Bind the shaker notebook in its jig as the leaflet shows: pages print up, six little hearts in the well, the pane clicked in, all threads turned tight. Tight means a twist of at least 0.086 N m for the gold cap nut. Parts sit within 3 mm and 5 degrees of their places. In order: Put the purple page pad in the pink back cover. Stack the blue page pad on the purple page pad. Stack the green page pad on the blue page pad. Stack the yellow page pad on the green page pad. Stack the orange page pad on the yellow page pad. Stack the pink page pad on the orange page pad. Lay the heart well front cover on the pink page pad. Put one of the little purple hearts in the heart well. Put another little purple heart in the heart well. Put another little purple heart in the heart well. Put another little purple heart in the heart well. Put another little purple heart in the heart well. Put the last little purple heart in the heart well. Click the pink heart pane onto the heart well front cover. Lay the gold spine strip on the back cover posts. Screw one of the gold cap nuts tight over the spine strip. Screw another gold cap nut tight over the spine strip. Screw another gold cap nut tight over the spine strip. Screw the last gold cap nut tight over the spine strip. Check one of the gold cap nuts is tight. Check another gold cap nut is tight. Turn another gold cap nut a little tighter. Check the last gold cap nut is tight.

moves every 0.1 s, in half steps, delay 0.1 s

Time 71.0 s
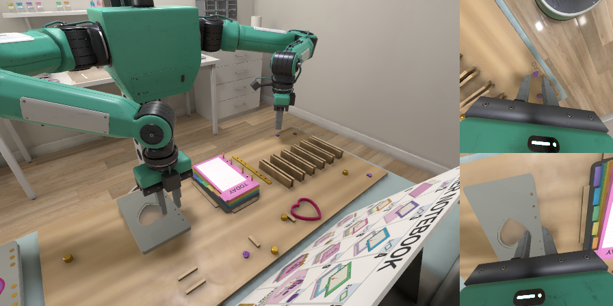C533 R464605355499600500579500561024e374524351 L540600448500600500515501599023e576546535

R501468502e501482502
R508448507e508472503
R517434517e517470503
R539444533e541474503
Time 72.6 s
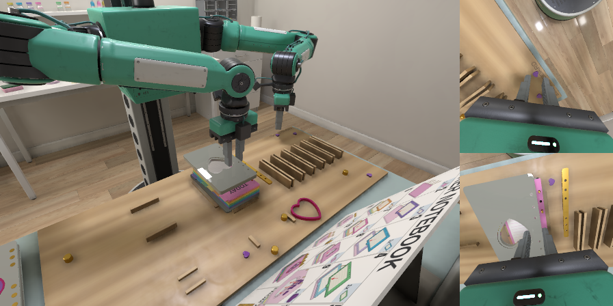C533 R501592383499600501580500560024e412517358 L540600448500600500515501599023e576546535

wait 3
R497496497
hold
R496498500
R496498502
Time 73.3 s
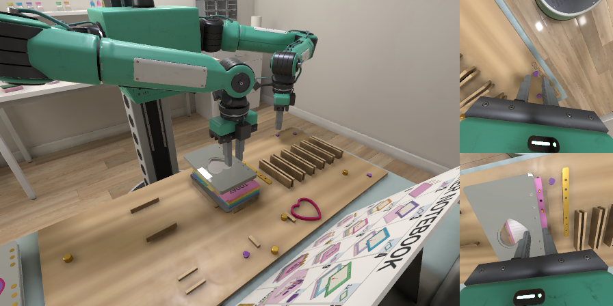C533 R501592383499600501580500560024e412517358 L540600448500600500515501599023e576546535

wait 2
R502498504
R505500506
R507504510500498500500
R510506513e519502507
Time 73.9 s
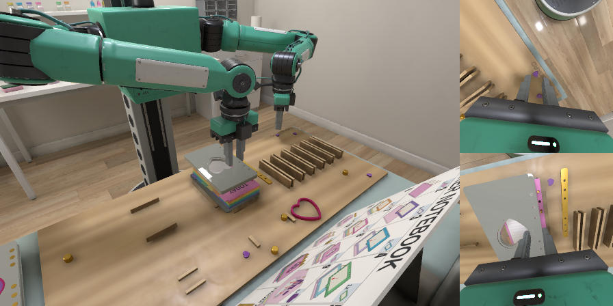C533 R501592384499600501580500560024e413517358 L540600448500600500515501599023e576546535

R507506510e516502506
R503504505e508504503
Re505502502
hold
